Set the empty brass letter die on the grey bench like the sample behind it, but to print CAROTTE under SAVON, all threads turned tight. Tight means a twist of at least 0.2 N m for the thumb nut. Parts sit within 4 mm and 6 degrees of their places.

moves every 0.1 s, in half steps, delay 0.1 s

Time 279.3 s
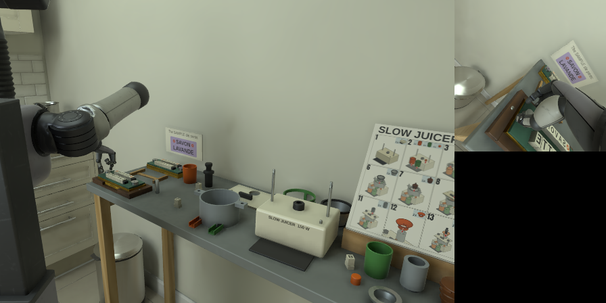C516 R377612561500600500562500579013t513522604i512557605m506537563r492534555e424532516

R523498461t499499500
R537500471
R541500478t499499500i499494499
R532498500i500492499
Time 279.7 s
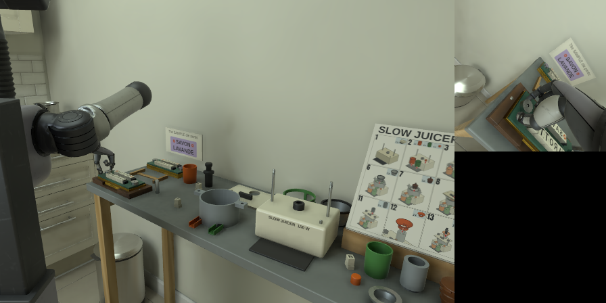C516 R380612556500600501562500579016t513521604i512563606m506537563r492534555e429531514

R517498526i500494499
R494498540i500499500
R475500538
R461498528
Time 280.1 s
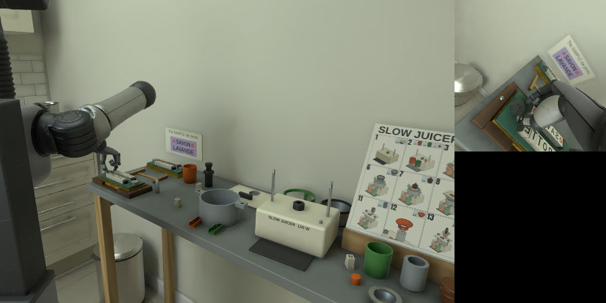C516 R383612559500600500562500579017t508517604i513557605m506537563r492534555e428531514

R457500517t507506500i500501500e465512516
R465500495t508509500
R480500471t504506500
R502498457t500501500
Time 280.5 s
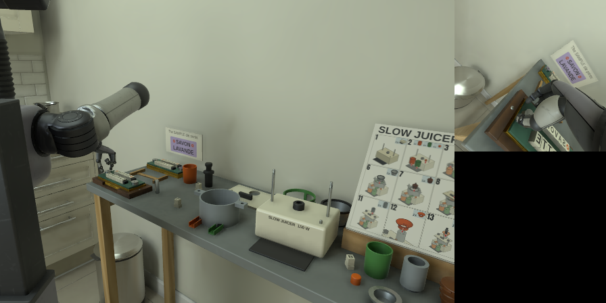C516 R377612561500600500562500579013t514521604i513558605m506537563r492534555e424532516

R523496461
R535498471
R540500476i499494499
R528500482i499491499
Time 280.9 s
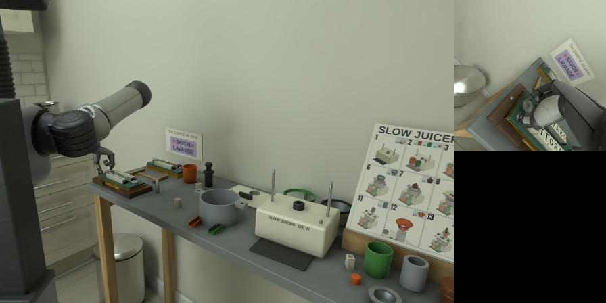C516 R380612556500600501562499579016t513522604i513564606m506537563r492534555e429530514

R513498494i500493499
Ri500499500
hold
hold
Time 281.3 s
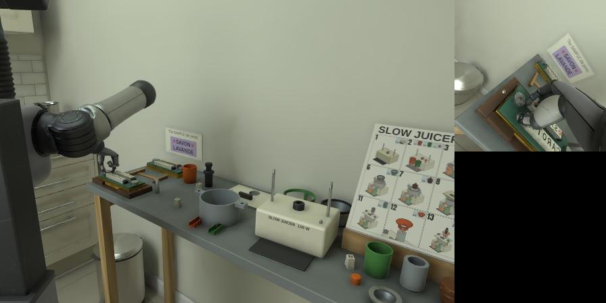C516 R383612554500600500562500579012t513521604i513556605m506537563r492534555e430530513

Ri500501500
hold
hold
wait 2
R497498499t500496500i500504500
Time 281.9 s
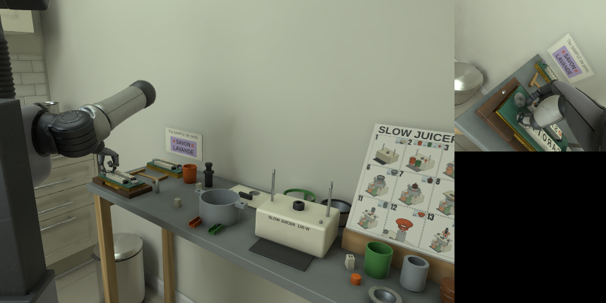C516 R383612554500600500562500579013t513521604i513557605m506537563r492534555e430530513

R496498501500498500500t500495500i500505500
R492498507500490500500
R486500515500480500500
R485500518500470500500e508504497
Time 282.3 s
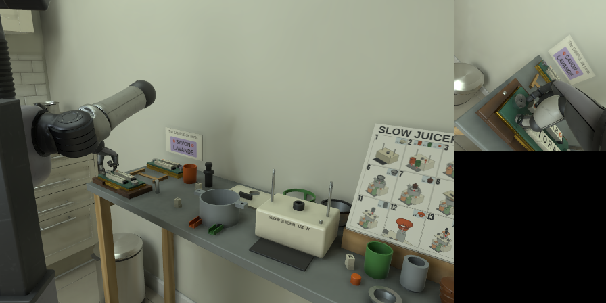C516 R382612556500600500558500582020t513517604i513562605m506537563r492534555e430530513

R487500517500460500500e517506494
R491500510500444500500
R495500504500432500500
R497498499500426500500
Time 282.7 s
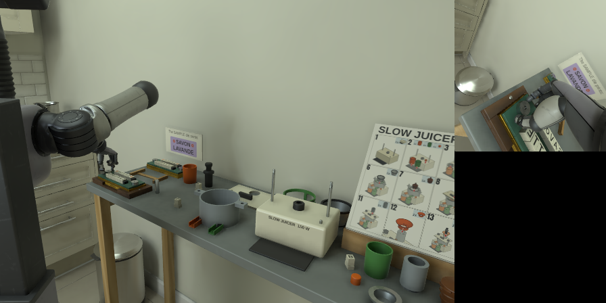C516 R380612558500600500530500595020t513517604i513562605m506537563r492534555e435530511

R499498498500428500500
R499498498500442500500
R499498498500458500500
R497498499500476500500
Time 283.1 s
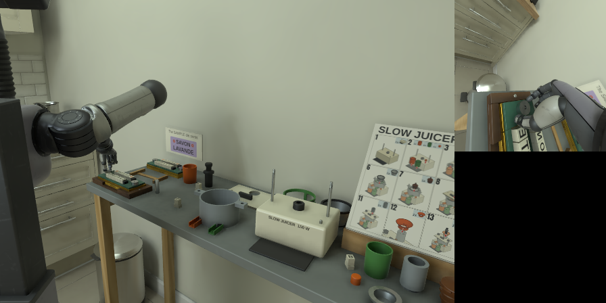C516 R381612558500600500493500600020t513517604i513562605m506537563r492534555e441529507

hold
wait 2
Rt500505500i500497500
Ri500496500
Rt500505500i500496500
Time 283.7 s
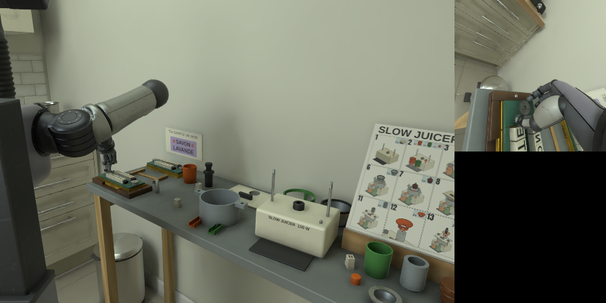C516 R381612558500600500488500599017t513519604i513561605m506537563r492534555e442529506

Rt500504500i500496500
Rt500499500i500496500
Ri500496500
Rt501512497i502489497m500500499r500500499
Rt502526491i503477491m500500497r500500497
Rt503530488i504473488
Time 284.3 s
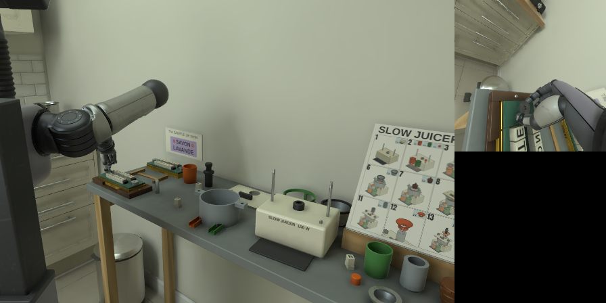C516 R381612558500600500488500599012t513522604i513556605m506537562r492534555e442529506

Rt503530487i505473487m500500497
Rt505532485i506470485m500500497r500500498
Rt505531486r500500498
Rm500500497r500500498
